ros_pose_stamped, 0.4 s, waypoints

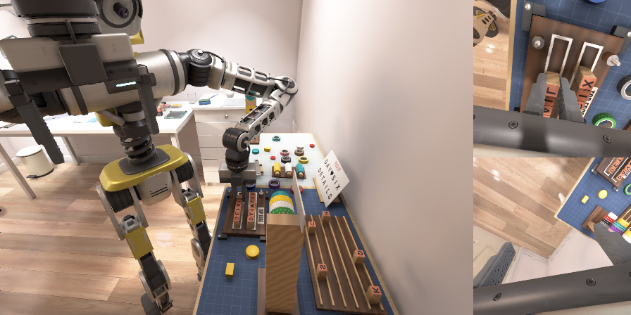R 387 -115 410, 0 0 -100, 0 100 0, 110. L 275 188 54, 0 0 -100, 71 70 0, 17. Base. Camera 708 -143 526, -69 52 -51, 63 78 -5
right_pose: {position: {x: 0.3870, y: -0.1154, z: 0.4102}, orientation: {x: 0.000, y: -1.000, z: 0.000, w: 0.000}}
right_gripper: {position: 0.1100}
left_pose: {position: {x: 0.2745, y: 0.1875, z: 0.0544}, orientation: {x: 0.385, y: 0.923, z: 0.001, w: 0.001}}
left_gripper: {position: 0.0169}
base: {forward: 0.0000, left: 0.0000, turn_left: 0.000}

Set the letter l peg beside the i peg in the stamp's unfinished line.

right_pose: {position: {x: 0.3869, y: -0.1153, z: 0.4102}, orientation: {x: 0.000, y: -1.000, z: 0.000, w: 0.001}}
left_pose: {position: {x: 0.2759, y: 0.1871, z: 0.0503}, orientation: {x: 0.385, y: 0.923, z: 0.001, w: 0.001}}
left_gripper: {position: 0.0000}
base: {forward: 0.0002, left: 0.0000, turn_left: 0.000}
